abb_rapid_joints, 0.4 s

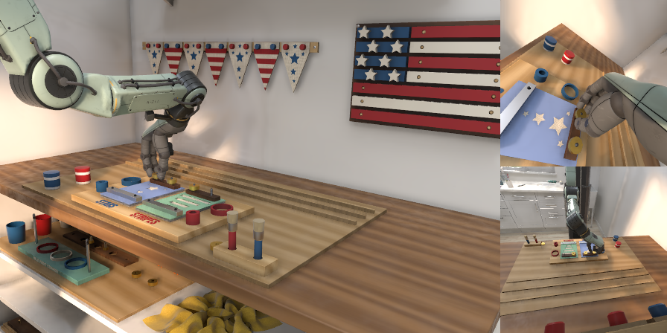R joints -23 20 71 38 -84 -81, 506 325 67, -1 2 -100, -22 98 2, 18, tips 19 37 148, 31 74 149, 8 74 149, -13 49 71. Torso joints 780. Base. Camera 192 -825 380, 45 86 -24, 89 -45 2
MoveAbsJ [-23.3,20.0,71.1,37.7,-84.5,-80.5], vmax, fine, tool0;
g_MoveTo 17.9;
Set_thumb [19.1,36.7,148.1];
Set_index [30.8,73.9,149.4];
Set_middle [7.6,73.5,149.3];
Set_ring [-13.3,49.2,71.1];
Set_torso [779.7];
Set_base [0.0,0.0,0.0];

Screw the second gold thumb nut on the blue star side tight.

MoveAbsJ [-26.4,8.9,86.7,27.1,-67.7,-46.9], vmax, fine, tool0;
g_MoveTo 3.2;
Set_thumb [21.0,50.7,144.2];
Set_index [29.7,67.3,147.5];
Set_middle [7.4,67.4,146.7];
Set_ring [-13.3,50.5,68.1];
Set_base [-0.2,0.0,0.0];
